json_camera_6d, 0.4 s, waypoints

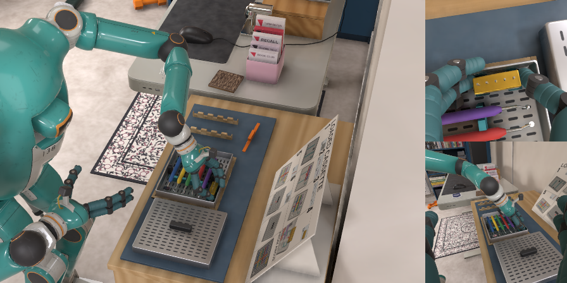R -254 95 1464, 52 -53 67, 85 37 -38, 126, tips 0 -75 146, 12 74 147, -12 74 147. L 7 133 1811, 50 78 38, -47 62 -63, 39, tips 0 32 145, 12 -20 145, -12 -30 146. Base. Camera 2110, 0 -73 -68
{"right": {"position": [-0.254, 0.095, 1.464], "rotation": [0.046, -0.767, -0.641, 0.851, 0.365, -0.376], "gripper": 0.126, "thumb": [0.000, -0.075, 0.146], "index": [0.012, 0.074, 0.147], "middle": [-0.012, 0.074, 0.147]}, "left": {"position": [0.007, 0.133, 1.811], "rotation": [0.725, -0.142, -0.674, -0.468, 0.616, -0.634], "gripper": 0.039, "thumb": [0.000, 0.032, 0.145], "index": [0.012, -0.020, 0.145], "middle": [-0.012, -0.030, 0.146]}, "base": [0.000, 0.000, 0.000]}

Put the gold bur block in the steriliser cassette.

{"right": {"position": [-0.254, 0.095, 1.464], "rotation": [0.046, -0.766, -0.641, 0.851, 0.366, -0.376], "gripper": 0.126, "thumb": [0.000, -0.075, 0.146], "index": [0.012, 0.074, 0.147], "middle": [-0.012, 0.074, 0.147]}, "left": {"position": [0.007, 0.136, 1.813], "rotation": [0.714, -0.108, -0.691, -0.467, 0.662, -0.586], "gripper": 0.025, "thumb": [0.000, 0.029, 0.145], "index": [0.012, -0.019, 0.145], "middle": [-0.012, -0.027, 0.146]}, "base": [0.000, 0.000, 0.000]}
